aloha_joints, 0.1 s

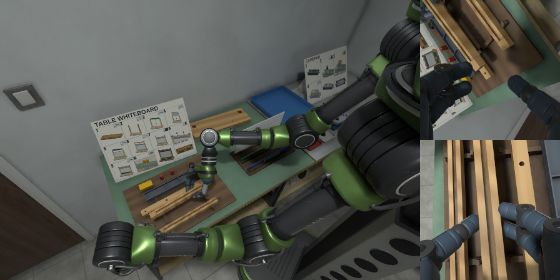R joints -37 27 64 51 -89 45, 493 253 101, 19 52 -83, 94 -35 0, 16, tips 0 -17 145, 12 17 146, -12 17 146. L joints 45 18 96 0 -107 -114, 473 496 180, 29 -54 -79, -21 77 -61, 37, tips 0 28 145, 12 -27 146, -12 -27 146. Torso joints 679. Base. Camera 183 557 874, 40 -55 -73, -80 -60 1
[0.785, 0.319, 1.669, 0.007, -1.871, -1.996, 0.30, 0.000, 0.028, 0.145, 0.012, -0.027, 0.146, -0.012, -0.027, 0.146, -0.652, 0.468, 1.110, 0.882, -1.555, 0.785, 0.13, 0.000, -0.017, 0.145, 0.012, 0.017, 0.146, -0.012, 0.017, 0.146, 0.679, 0.000, 0.000, 0.000]

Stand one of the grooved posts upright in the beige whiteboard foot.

[0.785, 0.318, 1.670, 0.007, -1.871, -1.996, 0.30, 0.000, 0.028, 0.145, 0.012, -0.027, 0.146, -0.012, -0.027, 0.146, -0.649, 0.462, 1.123, 0.877, -1.564, 0.777, 0.01, 0.000, -0.002, 0.138, 0.012, 0.004, 0.142, -0.012, 0.004, 0.142, 0.679, 0.000, 0.000, 0.001]
